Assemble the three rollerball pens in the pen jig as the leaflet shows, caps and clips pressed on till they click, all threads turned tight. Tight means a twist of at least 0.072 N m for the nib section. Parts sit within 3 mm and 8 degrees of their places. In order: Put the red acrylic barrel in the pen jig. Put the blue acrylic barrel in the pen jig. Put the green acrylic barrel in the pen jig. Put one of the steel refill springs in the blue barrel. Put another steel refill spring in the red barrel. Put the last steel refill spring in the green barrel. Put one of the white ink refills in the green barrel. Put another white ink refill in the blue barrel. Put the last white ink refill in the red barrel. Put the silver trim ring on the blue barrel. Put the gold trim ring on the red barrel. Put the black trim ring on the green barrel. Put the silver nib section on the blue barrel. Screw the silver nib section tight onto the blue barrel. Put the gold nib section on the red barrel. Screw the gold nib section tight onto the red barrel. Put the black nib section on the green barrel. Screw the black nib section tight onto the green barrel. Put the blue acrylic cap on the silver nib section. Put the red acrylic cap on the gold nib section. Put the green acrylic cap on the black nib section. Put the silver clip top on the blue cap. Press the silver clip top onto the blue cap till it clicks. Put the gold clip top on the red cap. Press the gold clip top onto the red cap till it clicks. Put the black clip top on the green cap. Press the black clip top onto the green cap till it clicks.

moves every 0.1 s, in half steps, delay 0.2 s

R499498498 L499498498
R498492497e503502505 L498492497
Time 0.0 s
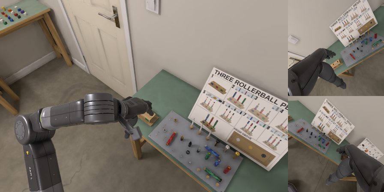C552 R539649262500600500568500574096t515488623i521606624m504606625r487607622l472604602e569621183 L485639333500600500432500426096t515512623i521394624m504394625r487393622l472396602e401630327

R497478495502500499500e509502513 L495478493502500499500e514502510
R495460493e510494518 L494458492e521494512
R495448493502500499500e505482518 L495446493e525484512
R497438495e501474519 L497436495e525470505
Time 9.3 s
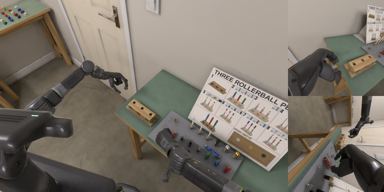C552 R516705348540575554420500559011t515528624i515566625m506544575r490540566l478539559e569643257 L456701423542575448423500436030t515475624i523431625m506431625r490460566l479461560e373666369

R497500499
hold
hold
hold
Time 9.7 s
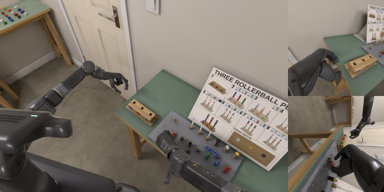C552 R515708348539574554419500559011t515528624i515566625m506544575r490540566l478539559e569644257 L456701423543575449423500436030t515475624i523431625m506431625r490460566l479461560e373666369

hold
hold
R497494499 L496494498
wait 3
R498510501
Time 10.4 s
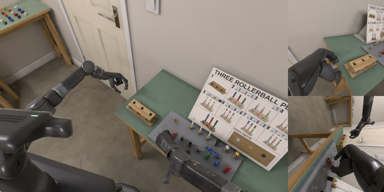C552 R515708348539574554419500559011t515528624i515566625m506544575r490540566l478539559e569644257 L456701423542575449423500436030t515475624i523431625m506431625r490460566l479461560e373666369

R498520501
R498522501499502498500
R498514501
R497508499
R499502498
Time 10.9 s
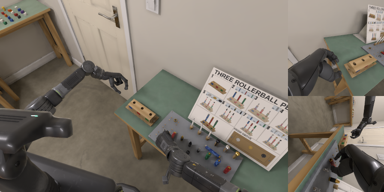C552 R515711348540574554419500559011t515528624i515566625m506544575r490540566l478539559e569646258 L456701423542575449423500436030t515475624i523431625m506431625r490460566l479461560e373666369

hold
hold
Rt500505500i500496500
hold
Rt500505500i500496500
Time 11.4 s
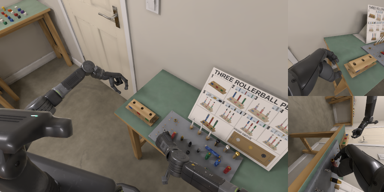C552 R515712348540574553420501560011t515528624i515566625m506544575r490540566l478539559e569646259 L456701423542575449423500436030t515475624i523431625m506431625r490460566l479461560e373666369

Rt500504500i501496500
Rt500504500i501496500
Rt500504500i501496500
Rt500503499i500497499m500500499
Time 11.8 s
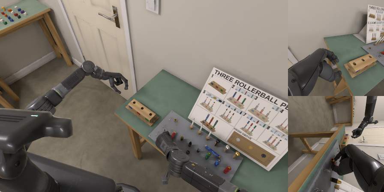C552 R515712348540574553420501560004t515533624i516561625m506543574r490540566l478539559e569646259 L456701423542575449423500436030t515475624i523431625m506431625r490460566l479461560e373666369

Rt501507497i501493497m500500497r500500498l501500498
Rt501510496i501489496r500500497
Ri501490497m500500497l501500497
Rt501510497m500500497r500500497
